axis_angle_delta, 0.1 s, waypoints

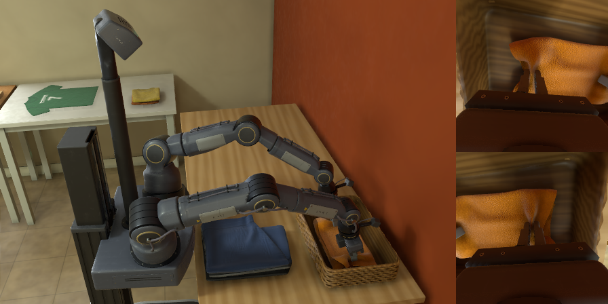R 723 -111 38, 24 11 -96, 9 -99 -9, 8. L 707 72 40, 25 -7 -96, 9 -99 10, 11. Base. Camera 271 -1200 1111, 3 86 -50, 100 -4 -3

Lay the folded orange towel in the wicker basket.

right position: 0.0 0.0 -0.2; rotation: -0.96 0.26 0.02 0.3; gripper: 0.6
left position: 0.0 0.1 -0.3; rotation: 0.84 0.51 -0.15 0.4; gripper: 0.6
base: 0.0 0.0 0.0
